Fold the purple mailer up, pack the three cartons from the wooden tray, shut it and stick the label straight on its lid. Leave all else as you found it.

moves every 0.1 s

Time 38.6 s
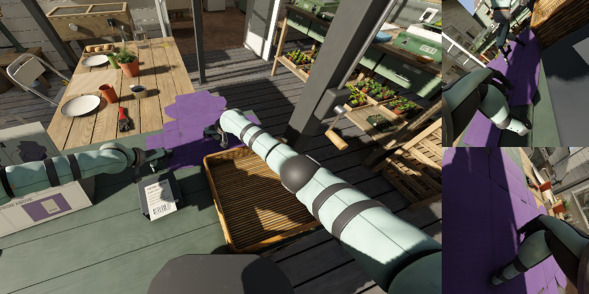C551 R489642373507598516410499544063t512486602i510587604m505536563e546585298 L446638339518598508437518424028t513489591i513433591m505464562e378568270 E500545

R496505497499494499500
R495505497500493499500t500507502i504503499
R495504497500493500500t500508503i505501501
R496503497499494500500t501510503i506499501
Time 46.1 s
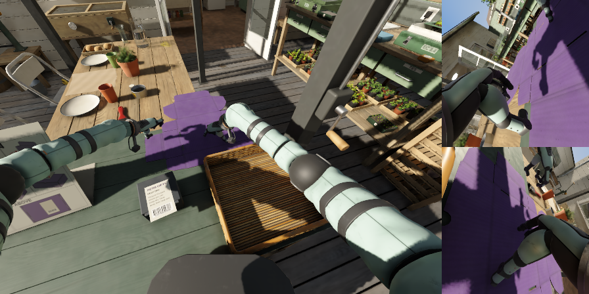C551 R493637372506599516406500534063t512488602i513591603m505536563e552585297 L428633379503592540436532430028t513489591i513433591m505464562e390573281 E500545

L489506535508499503500
L492510527506499502500
L496513519
L500516510
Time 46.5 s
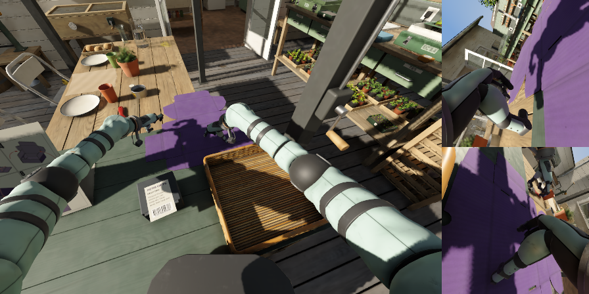C551 R493637372506599516406500534061t513489603i513589604m505536563e552585297 L424639393501588548435537433028t513489591i513433591m505464562e407585288 E500545

L501513503
L502508498
L502503493
L502500488
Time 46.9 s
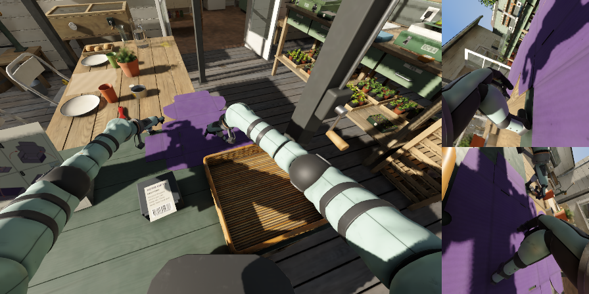C551 R493637372506599516406500534061t513489603i513589604m505536563e552585297 L424642393500588548435537433027t512488590i513433591m505464562e412587290 E500545

L502500485
L501500483
L500500482
L500500482
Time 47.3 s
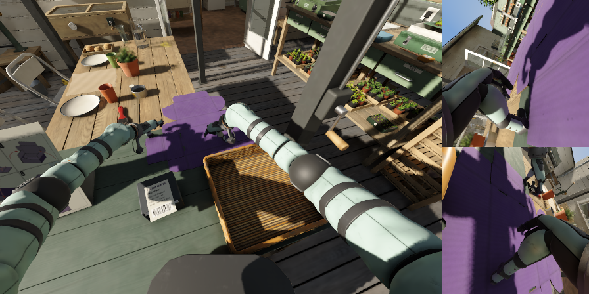C551 R493637372506599516406500534061t513489603i513589604m505536563e552585297 L424642387500588548436537433026t512487590i513433591m505464562e402588283 E500545

L500499483t502503500
L500499483
L501499485t503504500
L501500487
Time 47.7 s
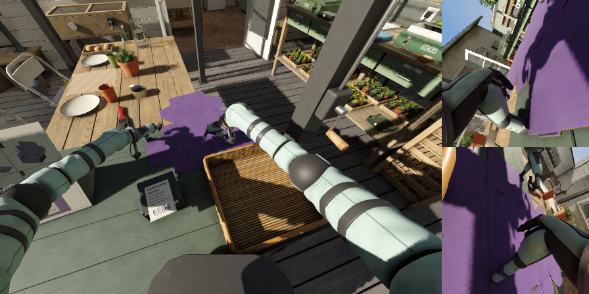C551 R493637372506599516406500534061t513489603i513589604m505536563e552585298 L423642381500588548435537433027t512488590i513433591m505464562e395587278 E500545

L502498491e494496497
L502496495e497495500
L501489500t502503500
L501482503t501501500
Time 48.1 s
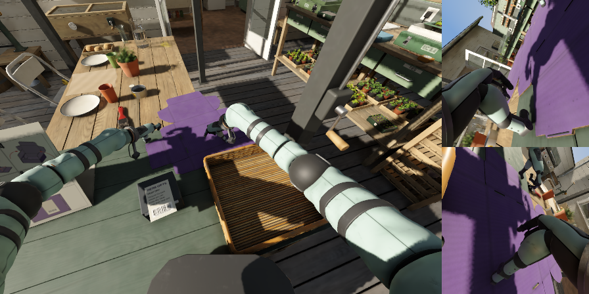C551 R493637372506599516406500534061t513489603i513589604m505536563e552585297 L423640381500588548436537433030t515491591i513433591m505464562e393584278 E500545

L501486501t499499499
hold
L502497498
Lt499499500
R502500499
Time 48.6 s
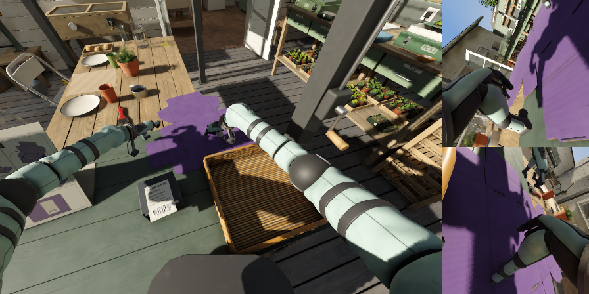C551 R493637372506599516406500534061t513489603i513589604m505536563e552585297 L423637381500588548436537433028t514489590i513433591m505464562e392581279 E500545

R505506505
R508511509500499500500
R506510506
R502508500
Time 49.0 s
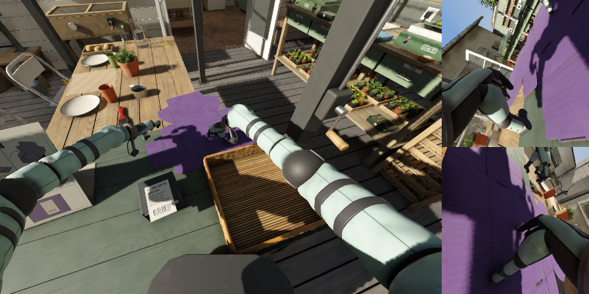C551 R495641375506599516406500533061t513489603i513589604m505536563e547582298 L423637381500588548436537433028t513489591i513433591m505464562e392581278 E500545

R497504495
R493502493t500502501
R490502493
R489502492 L501499501
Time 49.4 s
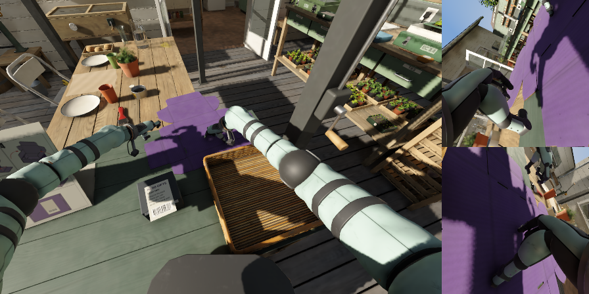C551 R492642374505599516406500533063t511487602i511589604m505536563e545582299 L423637381500588548436537433028t513489591i513433591m505464562e392582279 E500545

R489502491i503500500 L500499502496500499500
R490502492t503505502 L500500504492499498500
R494502494 L500500505491499497500
Rt504506502i504501500 L500500505491499497500
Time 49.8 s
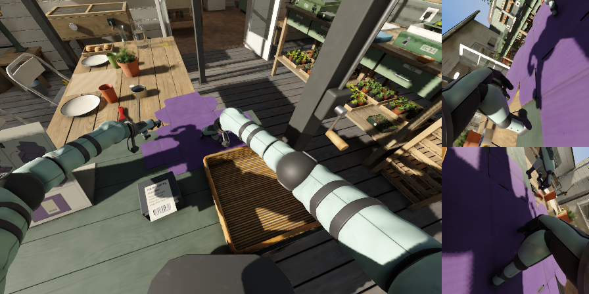C551 R488642372505598516406500534062t511487602i511588604m505536563e543583298 L423638383502591541437533430028t513489591i513433591m505464562e395581282 E500545

R503501497 L500499503494500498500
R505502498t504506502i505502500
R504506498
R503510497
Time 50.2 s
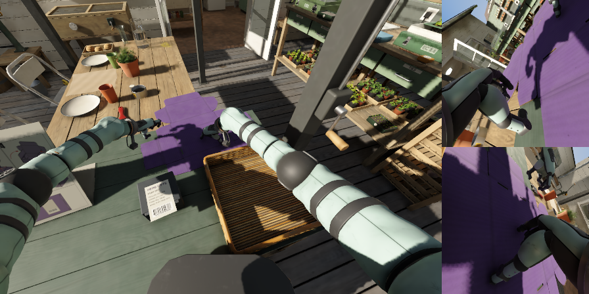C551 R488642373506599516406500534062t514488603i513589604m505536563e543582298 L423639384504594535438530428028t513489591i513433591m505464562e397581284 E500545

Rt501506502
Rt502506502
hold
hold
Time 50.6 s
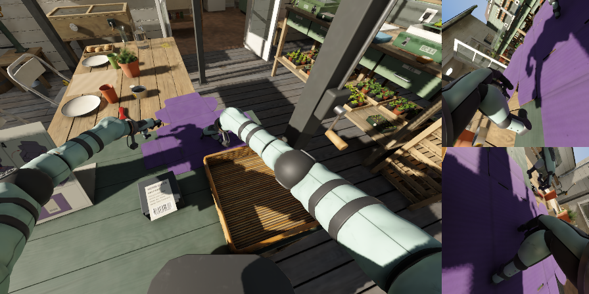C551 R488642373506598516406500534062t513489603i512590603m505536563e542582299 L423638384504594535438530428028t513489591i513433591m505464562e398581286 E500545

Rt502506502i504499501 L501499501
R503510497
hold
L500500501
Rt503506502i504498501
L500499501
